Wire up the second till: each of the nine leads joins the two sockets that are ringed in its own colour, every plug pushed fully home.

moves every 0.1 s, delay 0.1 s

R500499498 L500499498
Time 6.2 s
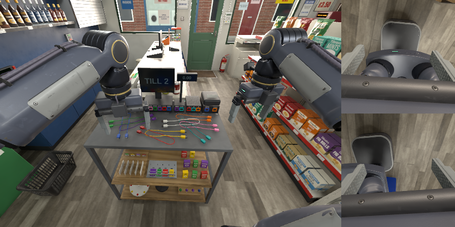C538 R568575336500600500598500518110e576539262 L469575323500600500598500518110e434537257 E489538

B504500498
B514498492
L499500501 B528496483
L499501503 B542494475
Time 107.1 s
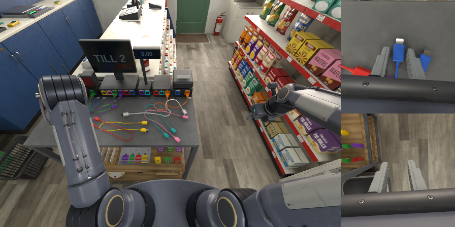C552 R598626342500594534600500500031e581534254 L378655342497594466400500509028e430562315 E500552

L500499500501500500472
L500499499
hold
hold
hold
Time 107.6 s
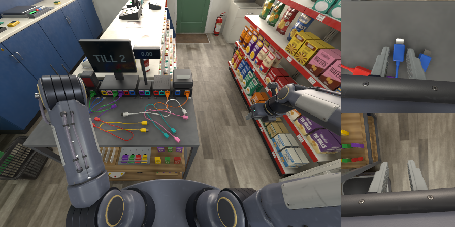C552 R598626342500594534600500500031e581534254 L378655342497594467400500509027e430561315 E500552

hold
hold
hold
L500488499
L501475500500501500500
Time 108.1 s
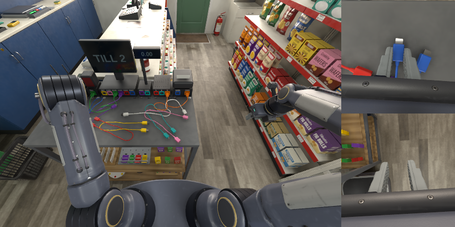C552 R598626342500594534600500500031e581534254 L378654342497594466400500509017e430561315 E500552

L505462503500507500500
L510458507499515500500
L517469513500526500500
L523486518500535500500
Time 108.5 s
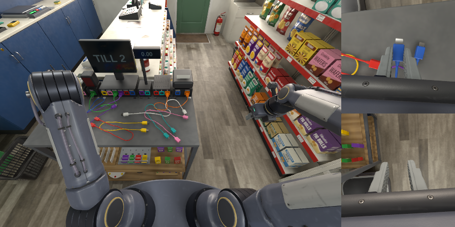C552 R598626342500594534600500500031e581534254 L381639345491594467403500525017e433555310 E500552

L526496520500539500500
L527499521500539500500
L527500521500539500500
L526500521500539500500
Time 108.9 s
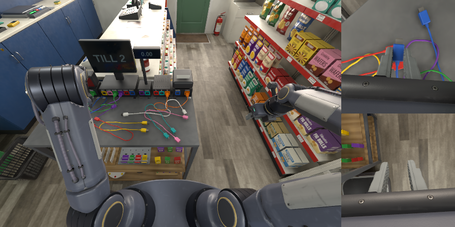C552 R598626342500594534600500500031e581534254 L391637353477594476427500569017e441549306 E500552

L527499521500540500500
L527499521501539500500
L527499521501539500500
L527499521500540500500
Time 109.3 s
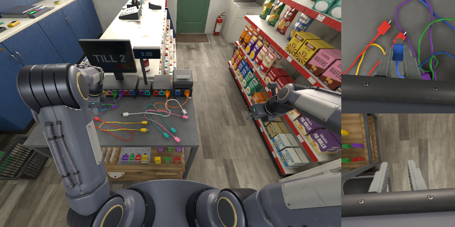C552 R598626342500594534600500500031e581534254 L404637363466594495485500599017e444545301 E500552

L526499521500539500500
L526499521500539500500
L527500521500540500500
L527500521500540499500
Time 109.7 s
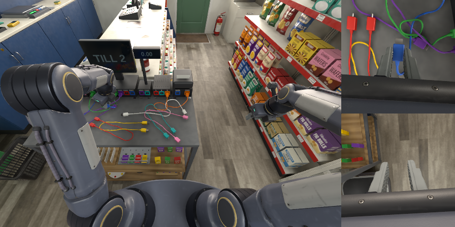C552 R598626342500594534600500500031e581534254 L415637373469594514543500590017e443543297 E500552

L527499521501539499500
L528499521501540500500
L528499520500540500500
L528500521500540500500
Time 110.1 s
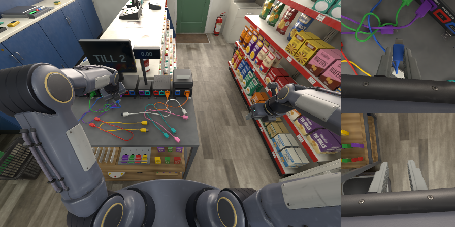C552 R598626342500594534600500500031e581534254 L426637381480594528581500558017e438543296 E500552

L527507522500537500500
L526516522500532500500
L519521519501520499500
L511521513501509499500
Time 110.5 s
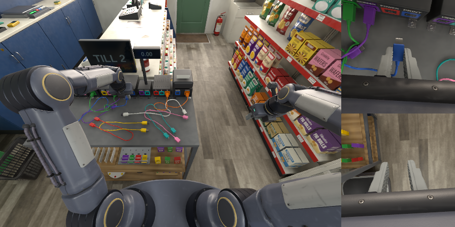C552 R598626342500594534600500500031e581534254 L439642392499594534600500504017e433548302 E500552

L505513506
hold
hold
hold
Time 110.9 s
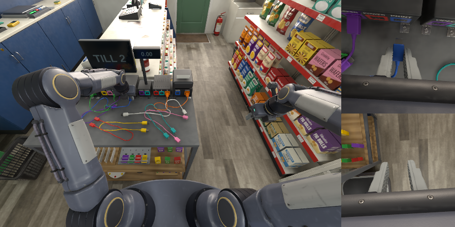C552 R598626341500594534600500500031e581534254 L441647394501594535600499500017e432552307 E500552

hold
hold
hold
hold
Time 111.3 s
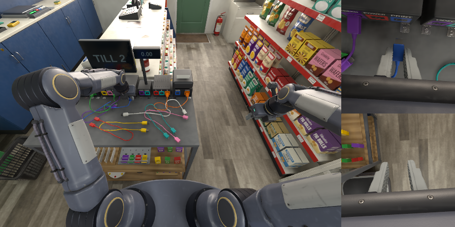C552 R598626342500594534600500500031e581534254 L441647394501594535600500500017e432552306 E500552

L499500506
L499501514500500501500
L500502516
L500500516
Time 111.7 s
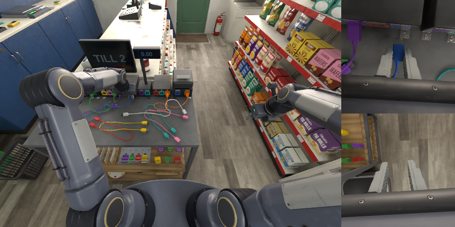C552 R598626342500594534600500500031e581534254 L441647398500594534600500500017e433554309 E500552

L500499514
L500499514501500500500
L500499515503500500500
L499499518505500499500
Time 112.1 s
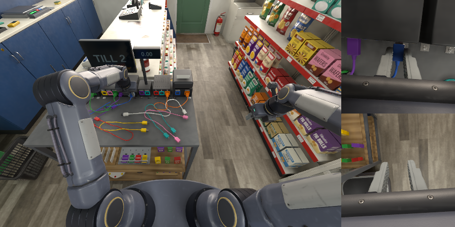C552 R598626342500594534600500500031e581534254 L441647403500594534600501500017e434558313 E500552

L499499515
hold
hold
L499499507503500500500
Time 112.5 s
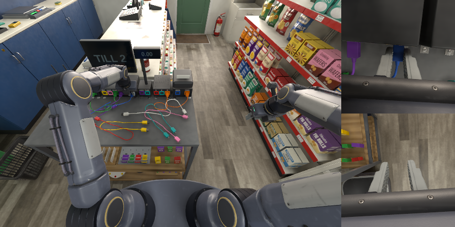C552 R598626342500594535600500500031e581534256 L441648405500594534600500500017e434559316 E500552

L499499500501500500510
L500499499501500500509
L500499499501500500500
hold
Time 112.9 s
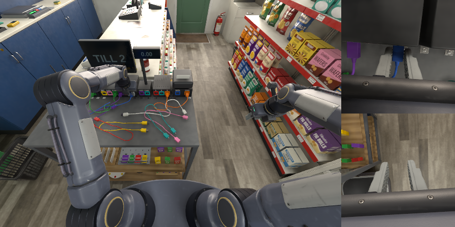C552 R598626342500594534600500500031e581534254 L440647404500594534600500500019e434558313 E500552

L499497498
L499489495
L502481491500502500500
L514476485500509500500
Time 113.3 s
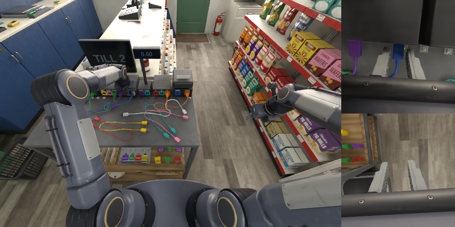C552 R598626341500594534600500500031e581534254 L440645403500594534600500499026e434557312 E500552

L528478480500518500500
L542487477500527500500
L551497475500534500503
L556502475500537500500
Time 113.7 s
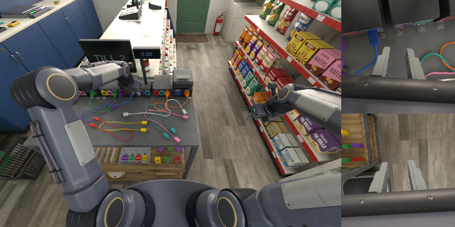C552 R598626342500594534600500500031e581534254 L454638395511594533595500469026e432551306 E500552

L555502476500537500500
L556502475500537500500
L555502475499537500500
L557502474499538500500
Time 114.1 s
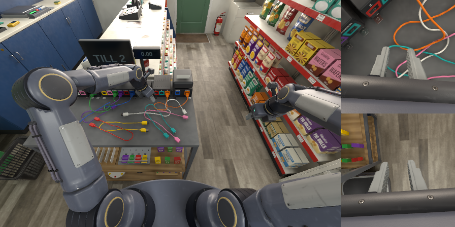C552 R598626342500594534600500500031e581534254 L478639384526594523565501424029e431552306 E500552

L555502475500537499500
L556502474500537499500
L555502475500537500503e516518521
L553501476500536500500
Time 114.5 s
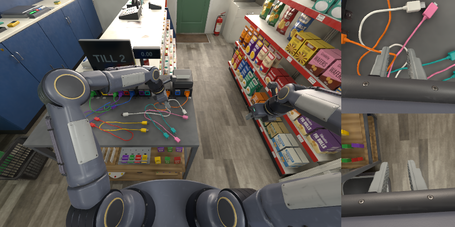C552 R598626342500594534600500500031e581534254 L499640375533594507521500402029e435556312 E500552

L550501477500534500500
L538501482500526500500
L526501487500517500500
L512500493500509499500
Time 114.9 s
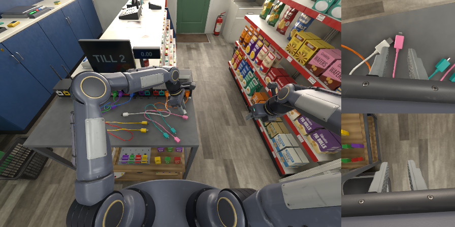C552 R598626341500594534600500500031e581534254 L520641366532594491473500404032e445564320 E500552

L504499497
hold
hold
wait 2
L498499499
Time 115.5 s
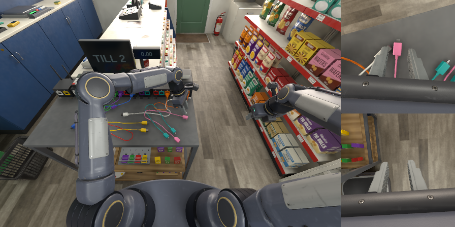C552 R598626341500594534600500500031e581534254 L523641364532594488466500406032e447565321 E500552

hold
hold
hold
L505509497500500500496
L512518495
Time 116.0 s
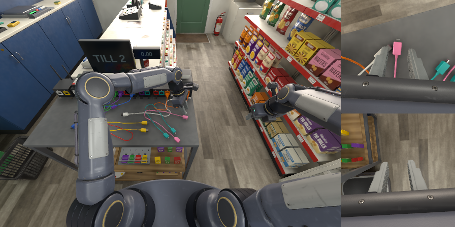C552 R598626342500594534600500500031e581534254 L523641364532594488466500406032e447565321 E500552

L514525494
L510525495
L502521498
L494514501
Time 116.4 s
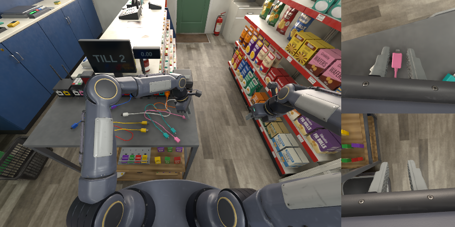C552 R598626342500594534600500500031e581534254 L528651362532594488466500406028e451569324 E500552

L487508503
L484502504
L488499503
hold
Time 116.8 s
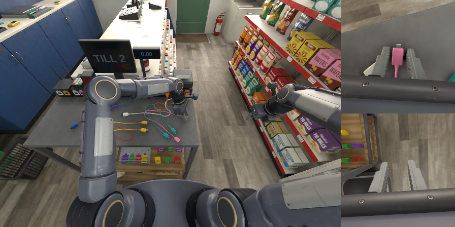C552 R598626341500594534600500500031e581534254 L524655364532594488466500406028e448571325 E500552

hold
hold
hold
hold
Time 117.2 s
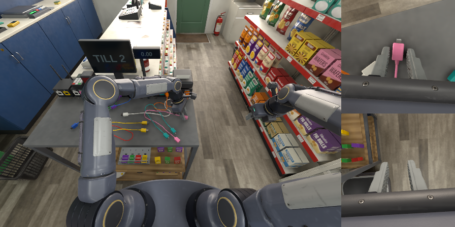C552 R598626341500594534600500500031e581534254 L523655364532594488466500406028e448570325 E500552

L499499499500500500472
hold
hold
hold
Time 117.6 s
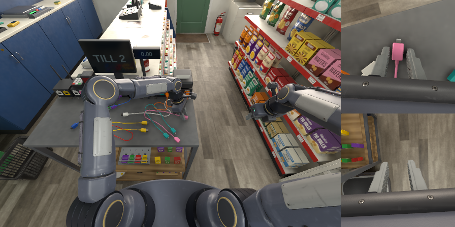C552 R598626341500594534600500500031e581534254 L523655364532594488466500406028e448570325 E500552

hold
hold
hold
hold
L500489499
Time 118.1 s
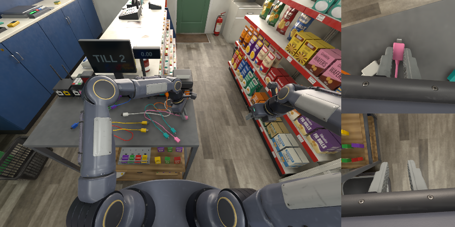C552 R598626341500594534600500500031e581534254 L523655364532594488466500406017e448570325 E500552

L498477500
L492464501501496500500
L482459503500492500500
L465468507500484500500
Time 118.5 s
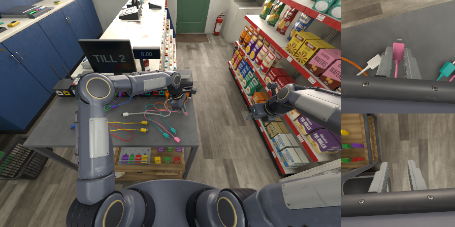C552 R598626341500594534600500500031e581534254 L522646364532594489468500405017e446566322 E500552

L449483511500476500500
L441494512500473500500
L439498513500472500500
L438500513500471500500
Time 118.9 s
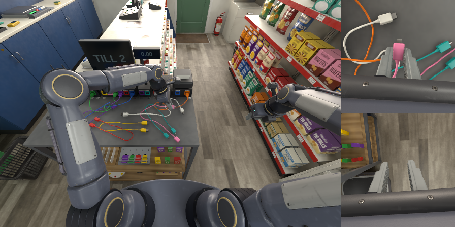C552 R598626342500594534600500500031e581534254 L500637370534594502503500400017e434557313 E500552

L439500513500471500500
L439499513500471500500
L440499513500472500500
L438499513500471501500
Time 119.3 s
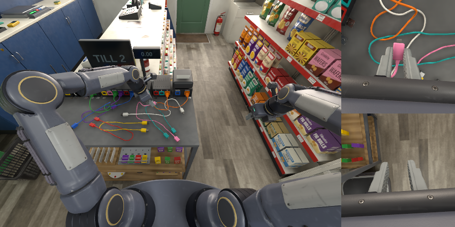C552 R598626342500594534600500500031e581534254 L474637376531594516545500411017e425552303 E500552

L439499513500471501500
L438499513500471500500
L438499513500471500500
L438499513500471500500
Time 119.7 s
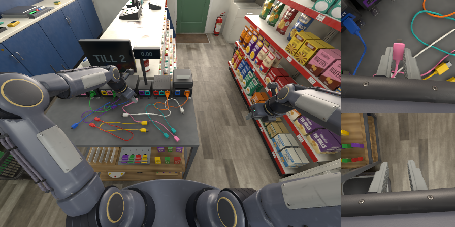C552 R598626342500594534600500500031e581534254 L448637382521594526578500438017e420549297 E500552

L439499513500472500500
L439500513500472500500
L442502512500472501500
L446508513501475501500
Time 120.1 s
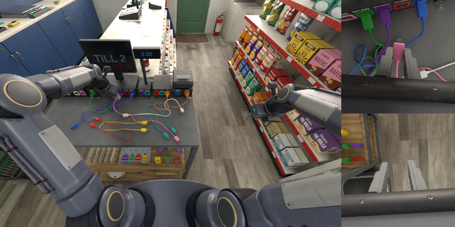C552 R598626342500594534600500500031e581534254 L422638388509594533597499475017e418550297 E500552

L454515513501481501500
L469520510500489500500
L483520507500495500500
L494512503
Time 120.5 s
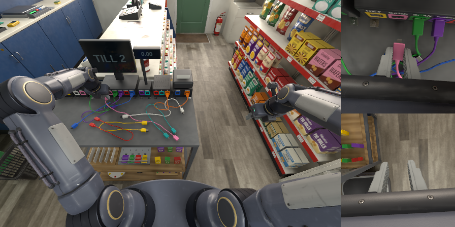C552 R598626342500594534600500500031e581534254 L405644393501594534600500499017e416555302 E500552

hold
L500499499
hold
hold
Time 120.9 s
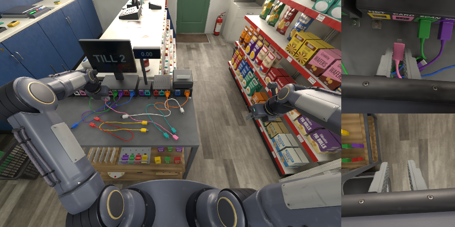C552 R598626342500594534600500500031e581534254 L404647394500594534600500500017e415557304 E500552

L501500507
L502501515
L502502518
L501501516
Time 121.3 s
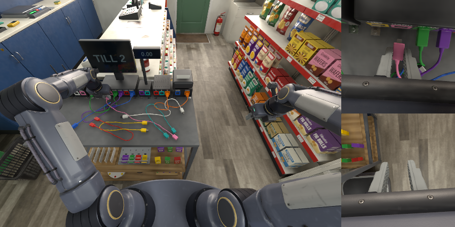C552 R598626342500594534600500500031e581534254 L404647398500594534600500500017e416560307 E500552

L501499515501500500500
L500498515502500500500
L500499516503500500500
L500499519505500501500
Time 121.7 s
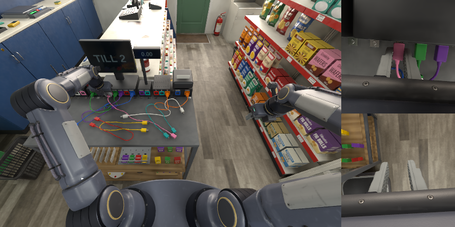C552 R598626342500594534600500500031e581534255 L405647404500594534600500500017e417564312 E500552

L499499517
hold
hold
L499499508504500500500
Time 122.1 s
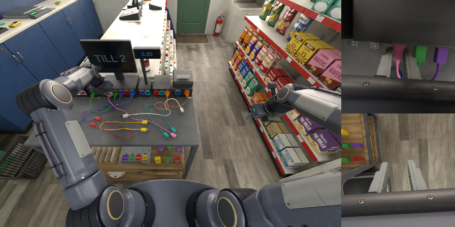C552 R598626342500594535600500500031e581534256 L405647405500594533600500499017e417566314 E500552

L499499501502500500510
L500499499502500500509
hold
hold
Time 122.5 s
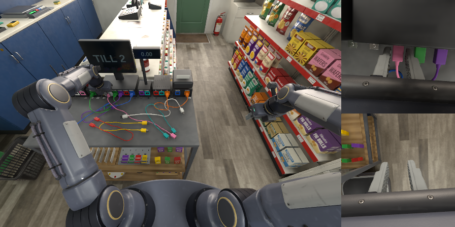C552 R598626342500594534600500500031e581534254 L405647404500594534600500500027e417564311 E500552

L500497497
L500489495
L502480491500502500500
L514476484500510500500
